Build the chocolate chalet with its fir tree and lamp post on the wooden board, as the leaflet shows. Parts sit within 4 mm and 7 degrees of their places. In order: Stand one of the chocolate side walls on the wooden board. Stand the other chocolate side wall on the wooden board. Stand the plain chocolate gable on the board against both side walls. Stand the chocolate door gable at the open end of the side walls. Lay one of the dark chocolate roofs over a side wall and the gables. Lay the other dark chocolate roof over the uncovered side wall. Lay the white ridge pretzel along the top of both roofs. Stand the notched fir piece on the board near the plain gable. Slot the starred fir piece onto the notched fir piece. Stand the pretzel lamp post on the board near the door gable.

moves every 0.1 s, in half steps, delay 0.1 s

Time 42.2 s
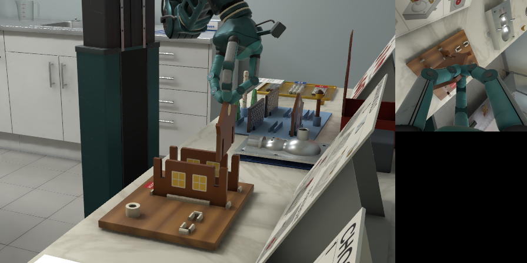C517 R516557480480582447406469488001t500492652i505503651m489506651e493529567

R501500498500500500500t498525483i476487480m530478473
Rt498525483i476487480m530478473
Rt498525483i476487480m530478473
R500500500t498525483m530477473
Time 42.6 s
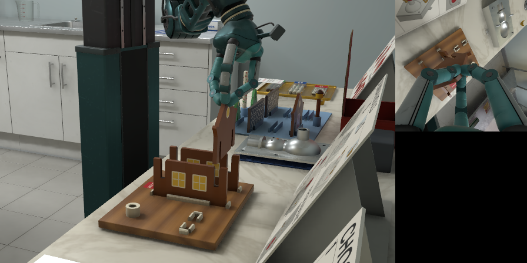C517 R516558479479582447405469489001t500492652i505503651m489506651e494529567

R499508502498500499500t498525483m530477473
R498520504t498525483i476487481m529477473
R496524503t498525483i476487481m529477473
R500520500t498525483i476487481m530477473
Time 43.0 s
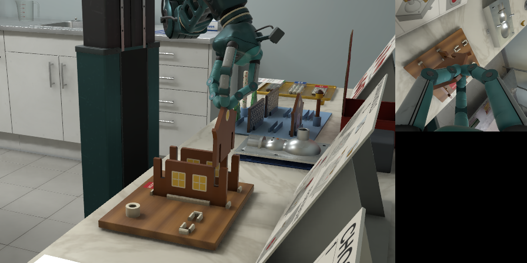C517 R516560480480582446405469489001t500492652i505503651m489506651e493530569

R500522500t498525483i476487481m530477472
R500528500t498525483i476487481m529477473
R500534500t498525483i476487481m529477473
R502534501t498525483i477487481m529477472
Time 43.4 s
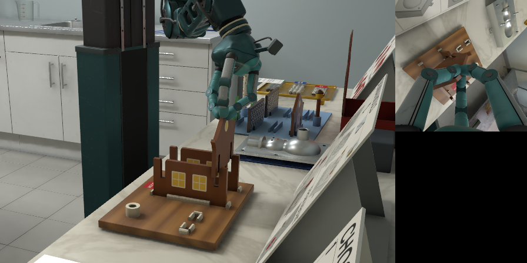C517 R516566479480582446405469490001t500492652i505503651m489506651e493530570

R501534503499500497500t498525483i477487481m530477472
R499534502t498525483i477487481m529477472
R500534500500500500500t498525483i477488482m529477473
R500534500t498525483i477488482m529477473
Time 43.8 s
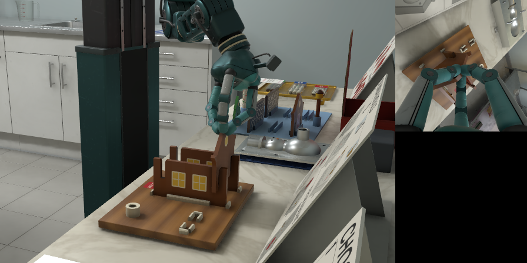C517 R516574480480582446405470490001t500492652i505503651m489506651e492530572

R500534500t498525483i477488482m529477472
R500530500t498525483i477488482m529477472
R499518502t498525483i477488482m529477472
R499506502t498525483i477488482m529477473
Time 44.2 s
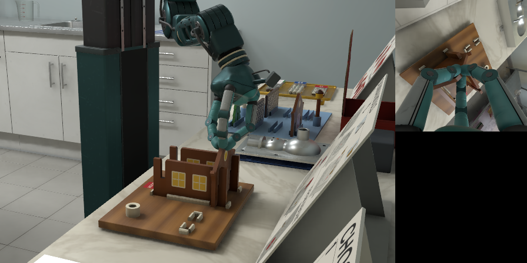C517 R516580479480582446405470490001t500492652i505503651m489506651e492530572

Rt498525483i477488482m528477474
Rt498525483i477488482m528477473
Rt498525483i477488482m529477473
Rt498521486i480490485m526480478
Rt499509495i491495495m511490493
Rt500499500i500500501m500500501
Rt500499500i501500500m499500500
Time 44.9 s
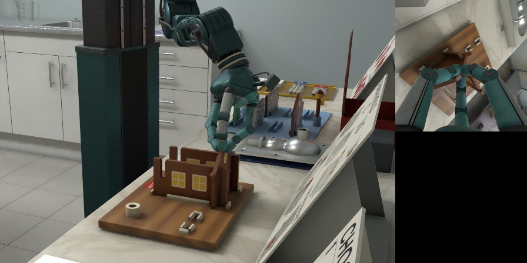C517 R516580480480582446405470490004t500490652i506504653m488507652e492530572

R500504500t500499499i501501499m499501499
Rt500499499i501501499m499501499
Rt500496500i504502500m497502500
Rt500491500i510506500m493504500
Rt500492500i511506500
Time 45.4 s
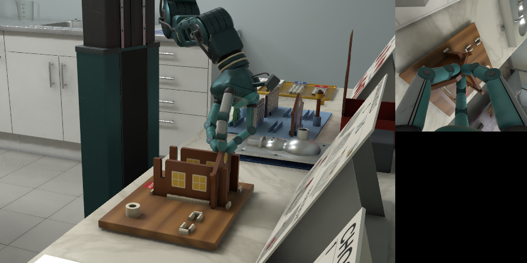C517 R516581480480582446405470490011t500487652i509505652m485509652e492530572

Rt500495501i507504501m497502501
R500498500t500496501i504502501m498501501
R503484504m500500501
R503466511
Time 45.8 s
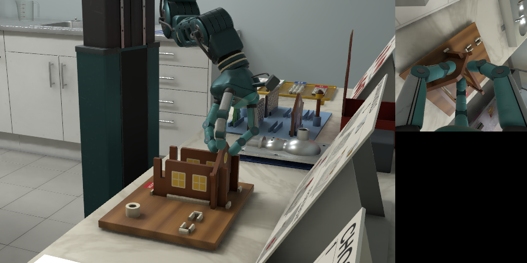C517 R516580480480582446405470490026t500479652i518511652m480511652e492530572

R507458520503496499500
R512460532508492498500t500499500i502501500m499500500
R524468552515484494500t500498500
R536478572521478491500i502501500m499501500
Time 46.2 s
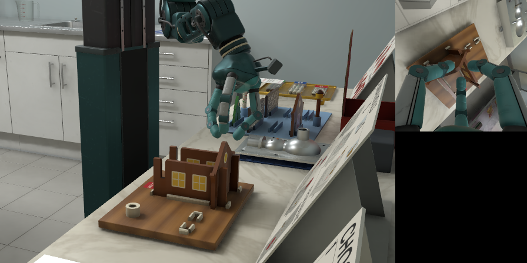C517 R518572485484584449405472484029t500477653i520511652m480511653e491530575

R544488587525478491500
R547494594525478491500
R547498594523478492500
R547502594523478492500
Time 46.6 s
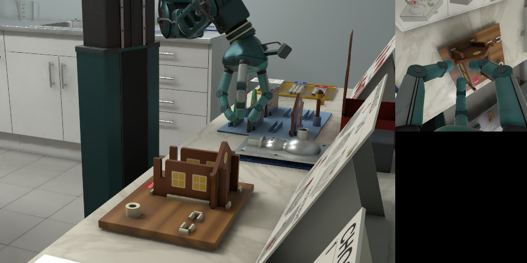C517 R528570504497592462408483465031t500476653i521512653m479512653e490531580

R546504595523478492500
R546504595521478491500
R546504595523480492500
R547504594523480492500
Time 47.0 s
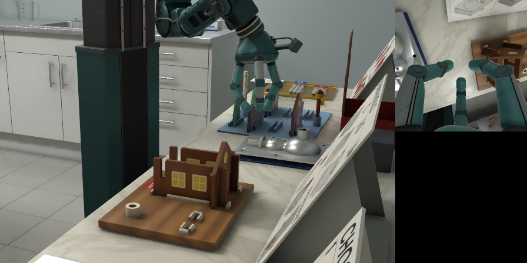C517 R539570525508597476414494449031t500476653i521512653m479512653e487530585

R546506595523478492500
R546506595521478491500
R545504597522480489500
R545504597524480490500
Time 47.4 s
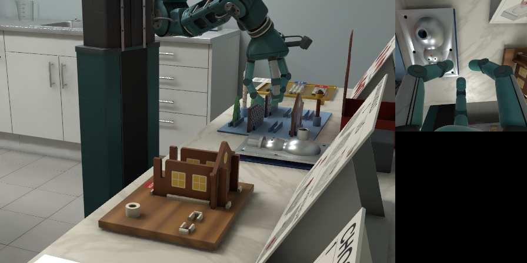C517 R549571545516598493423508436031t500476653i521512653m479512653e484530587

R544504596523478492500
R544504594523478492500
R546504595524480490500
R546504595524480490500
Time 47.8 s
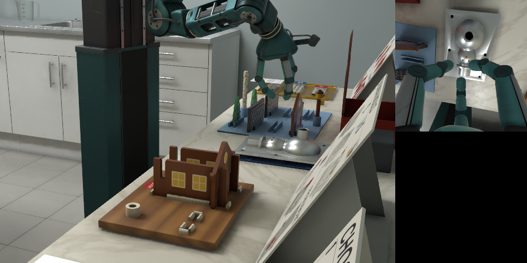C517 R559572566521597511435523428031t500476653i521512653m479512653e483530585

R544504596524478490500
R543504598524478490500
R543506598524478490500
R544506596525476491500
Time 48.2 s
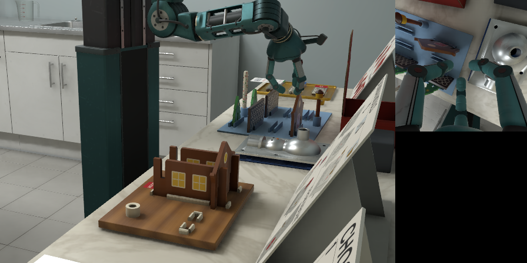C517 R568573587524592530449538423031t500476653i521512653m479512653e486530582

R539510584525478491500
R533512570523480492500
R522512548518484492500
R515510526513490493500
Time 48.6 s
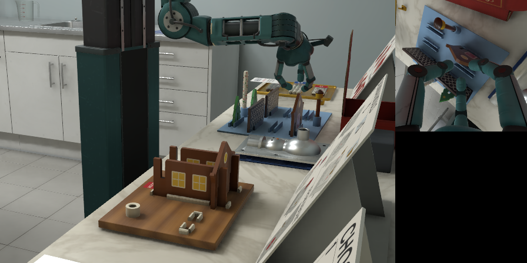C517 R576575605523585548464553423031t500476653i521512653m479512653e493530580

R507506513508494498500
hold
hold
R500518504
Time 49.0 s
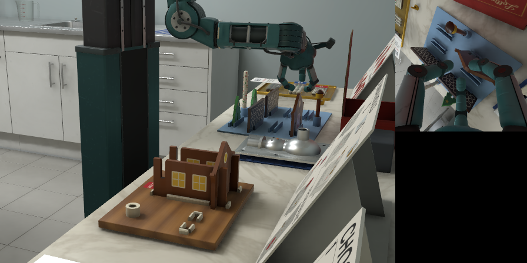C517 R577575607522582553468558425031t500476653i521512653m479512653e495530579

R501534510
R503538511
R502530508498500499500
R502518505
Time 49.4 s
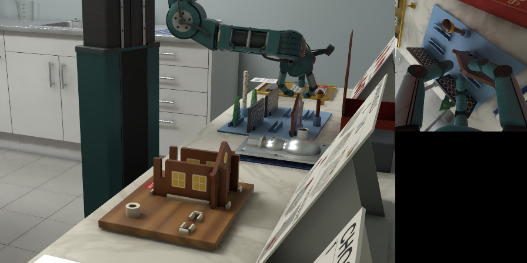C517 R577582609522582553468557425031t500476653i521512653m479512653e496530579

hold
hold
Rt500503500i497499500m503498500
Rt500505500i496497500m505497500
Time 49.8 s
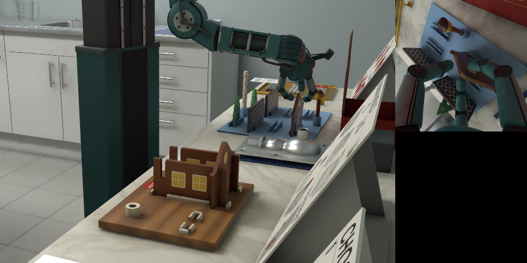C517 R578583609523582552468557424030t500477653i520512653m480512653e496530579

Rt500505500m505497500
Rt500505500i495497500m505497500
Rt500505500i495497500m505497500
Rt500505500i495497500m505497500
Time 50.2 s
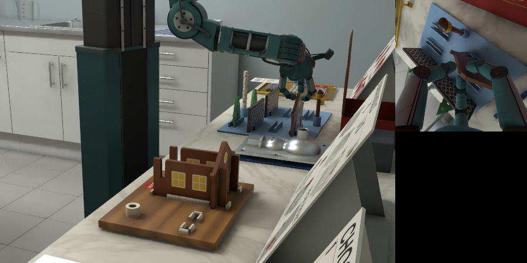C517 R578583609523582552468557424016t500484653i515509653m486508653e496530579

Rt500505500i495497500m506497500
Rt500505500i495497500m506497500
Rt500505500i497498500m504498499
Rt500505500i499500499m501499499
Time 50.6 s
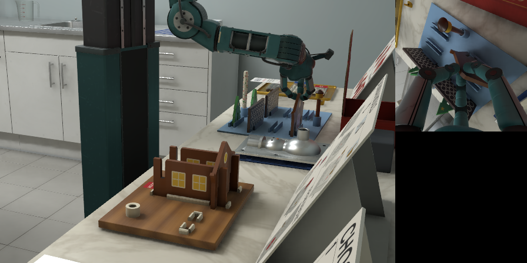C517 R578583609523582552468557424007t500489653i511507654m490506654e496530579

Rt500505497i492495495m509495495
Rt500514492i479488487m522488486
Rt500522485i469482476m532482475
Rt500524484i467481473m534481471
R501496498t500522484
R501480498t500522485
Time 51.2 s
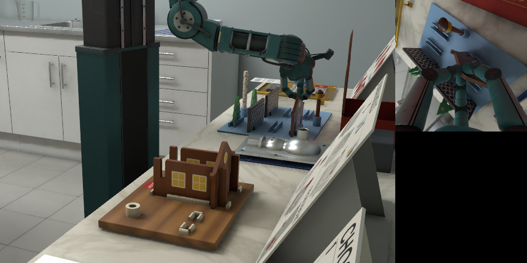C517 R578583609523582552468557424002t500493651i510506652m492505653e496530579

R500464500
R498458499t500521486
R498464499
R500478500
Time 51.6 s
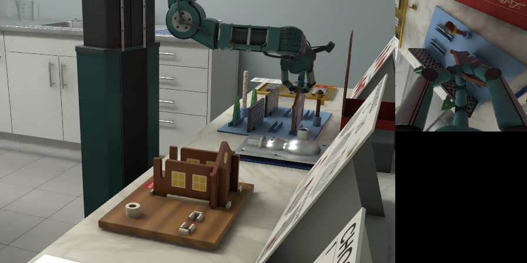C517 R578576609523582552468557424001t500493651i510506652m492505653e495530579

hold
hold
R500500500
R498498499498498499500i467482473m534482471
